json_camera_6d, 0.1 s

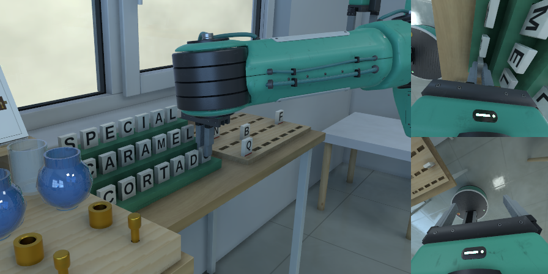R 497 -326 1315, -2 95 32, 78 -19 60, 110. L -2 32 994, -2 95 32, -79 -21 57, 11. Base. Camera 369, 2 -95 -32
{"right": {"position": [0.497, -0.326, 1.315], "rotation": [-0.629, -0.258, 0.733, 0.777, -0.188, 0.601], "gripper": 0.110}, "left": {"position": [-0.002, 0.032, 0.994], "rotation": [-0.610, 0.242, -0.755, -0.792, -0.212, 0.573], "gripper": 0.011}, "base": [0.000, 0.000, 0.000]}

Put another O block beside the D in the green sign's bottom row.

{"right": {"position": [0.497, -0.326, 1.315], "rotation": [-0.629, -0.258, 0.733, 0.777, -0.188, 0.601], "gripper": 0.110}, "left": {"position": [-0.003, 0.032, 0.993], "rotation": [-0.610, 0.242, -0.755, -0.792, -0.211, 0.573], "gripper": 0.026}, "base": [0.000, 0.000, 0.000]}
